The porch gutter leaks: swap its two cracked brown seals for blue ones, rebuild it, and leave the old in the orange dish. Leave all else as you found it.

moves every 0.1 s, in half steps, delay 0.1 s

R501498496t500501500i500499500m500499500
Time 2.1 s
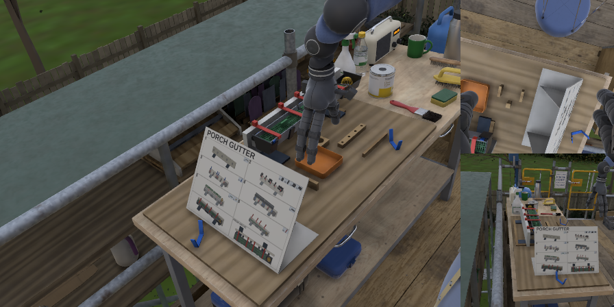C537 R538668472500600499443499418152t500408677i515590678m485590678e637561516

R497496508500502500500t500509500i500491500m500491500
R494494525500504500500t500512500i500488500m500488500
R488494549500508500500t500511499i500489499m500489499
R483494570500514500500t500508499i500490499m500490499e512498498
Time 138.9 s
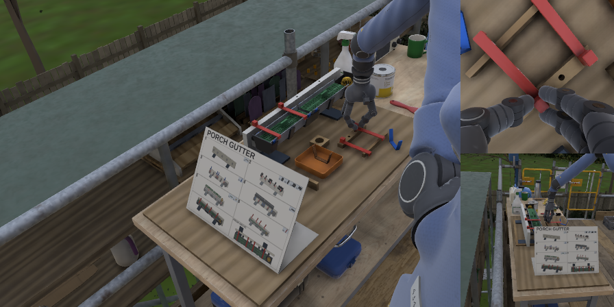C537 R594744592497600500400497503005t500485675i515511677m485514677e625582509

R501510496t500508497i500493498m500493498
R500506498500500500500t500499500i500501500m500501500
Rt500498500i500502500m500502500
Rt500498500i500503500m500503500
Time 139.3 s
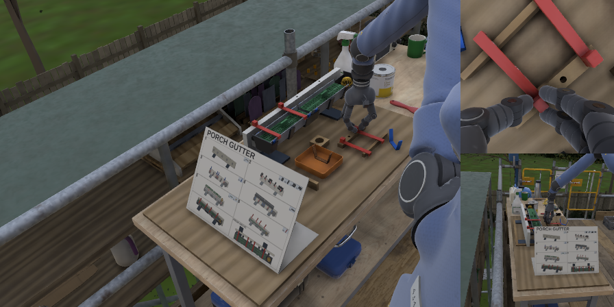C537 R594747591497600499400497503007t500484676i515512678m485514678e624584510

Rt500497500i500504500m500504500
hold
hold
Ri500505500m500502500
R502496498t500499500
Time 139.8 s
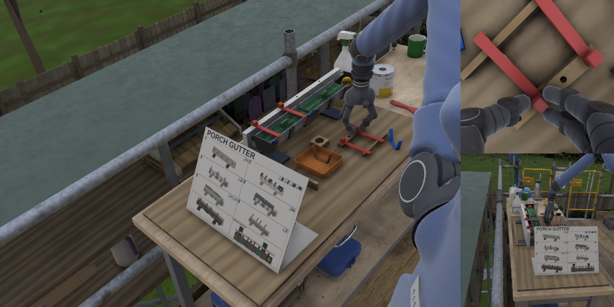C537 R593747592497600499400497503016t500479676i515516678m485519678e624584510

R502488498t500498500i500504500m500502500
R502476498t500495500i500505500m500505500
R501462496500504500500t500487501i500513500m500513500
R501452496500508500500t500480501i500520500m500520500
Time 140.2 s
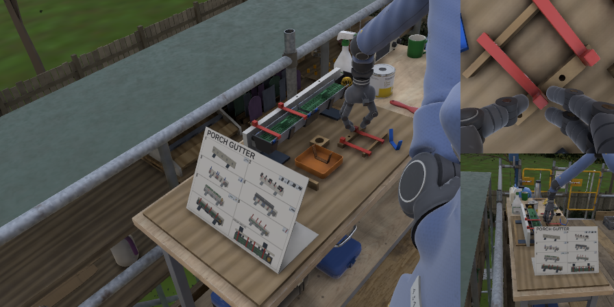C537 R593744592497600499400497503024t500476676i515523678m485523678e624582510

R500444500500514500500t500475500i500525500m500525500
R495436503500520500500t500481500i500520500m500519500e493484493
R491434505498524498500i500512500e491486494
R489436506498526498500e492492497
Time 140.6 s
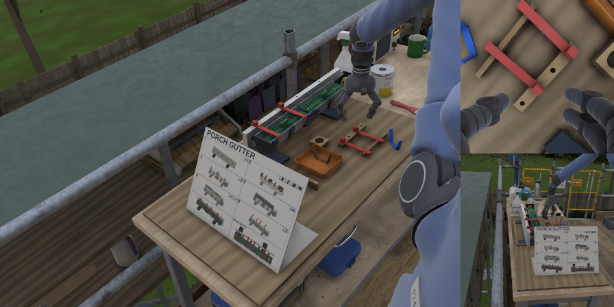C537 R592732592498600500401498515075t500450677i515548678m485548678e626576505

R482438511500526500500e492496501
R475442514500526500500
R466450521500526500500
R460458524500526500500
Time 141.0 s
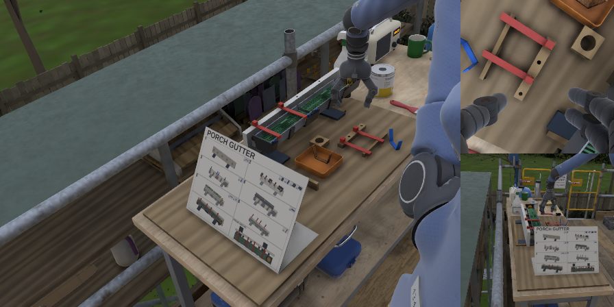C537 R589721595498600500405498532080t500448677i515551678m485550678e625572503

R453470529500526500500
R449480530500526498500
R448490532500524498500
R448496532500524500500
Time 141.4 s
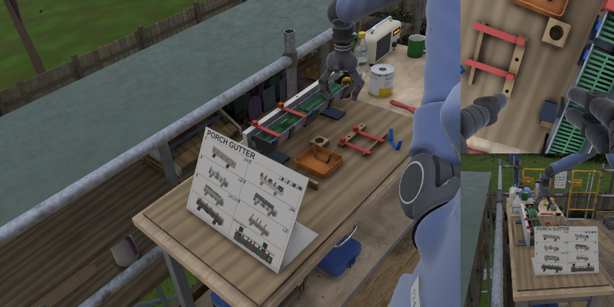C537 R578715601499600500413499550080t500448677i515551678m485550678e620574506

R446498532500526500500
R448498532502526500500
R452500531502520500500
R459500526502514500500
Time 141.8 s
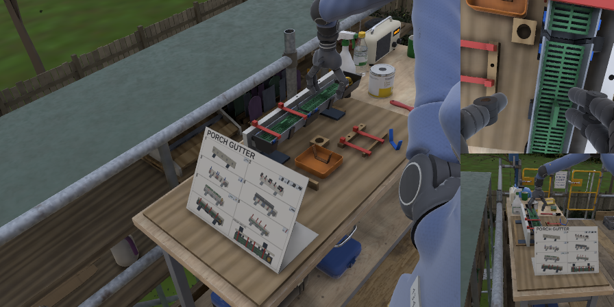C537 R565715610499600500426499567080t500448677i515551678m485550678e613581512

R471504516500508500500
R485508508500504500500
R493504503502502500500e478520513
hold
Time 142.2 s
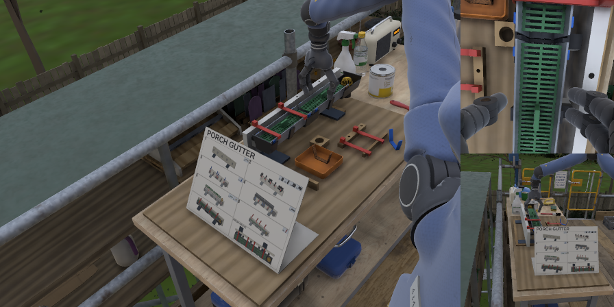C537 R560716614500600500430500571080t500448677i515551678m485550678e607586516

hold
hold
hold
hold
R503508496
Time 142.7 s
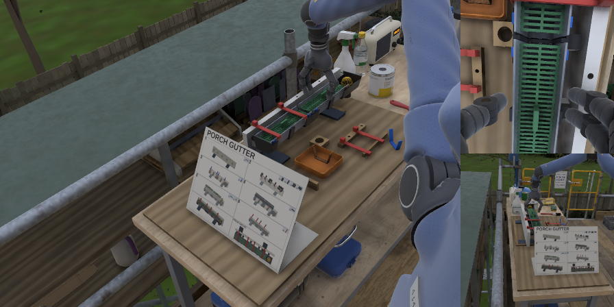C537 R559716614500600501430499571080t500448677i515551678m485550678e607586516

R503520496
R503526496
R502522498t500504500i500496500m500496500
R501516496t500505500i500490500m500495500
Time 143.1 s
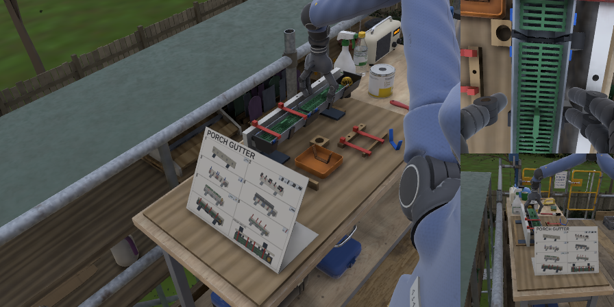C537 R560720614500600501430499571080t500448677i515551678m485550678e607588517

R501508496t500505500i500495500m500495500
Rt500505500i500499500m500495500
Rt500507499i500494499m500495500
Rt500523496i500481497m500483498
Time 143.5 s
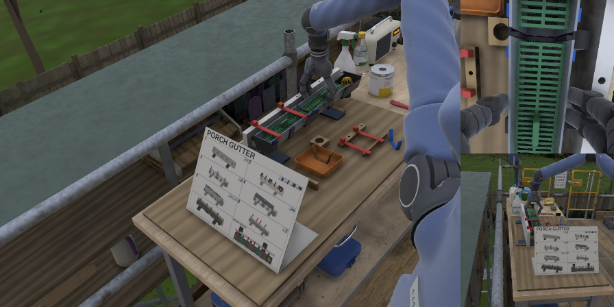C537 R560723614500600501430499571072t500452677i515546678m485547678e607589518

Rt500538489i500468493m500470494
Rt500542486i500465491m500466492
Rt500543484i500463490m500464491
Rt500542485m500465491
Rt500541486i500464491m500466491
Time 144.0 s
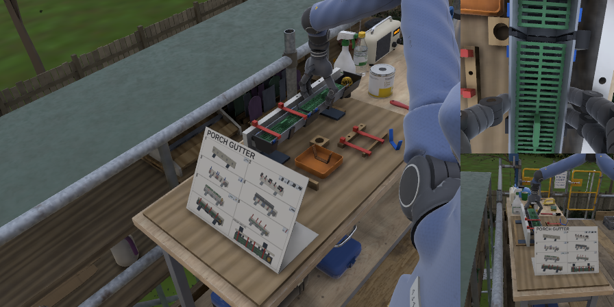C537 R560723613500600501430499571066t500456676i515545678m485545678e607589518

Rt500539487i500465491m500466492
hold
hold
Rt500538488i500466492m500467492
hold
Rm500468492
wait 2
R501476496
R501456496
R495434491
R485422481
